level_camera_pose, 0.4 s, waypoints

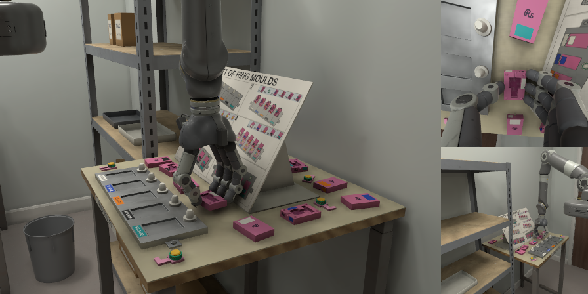R -25 342 810, 3 100 2, 82 -4 58, 40, tips 0 -32 175, 30 31 178, 0 31 178, -30 31 178. Base. Camera 376, 0 28 96, 100 0 0
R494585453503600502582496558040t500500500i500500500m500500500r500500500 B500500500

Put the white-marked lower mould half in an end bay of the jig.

R486576450501600503552497585026t500513496i500492498m500492498r500492498
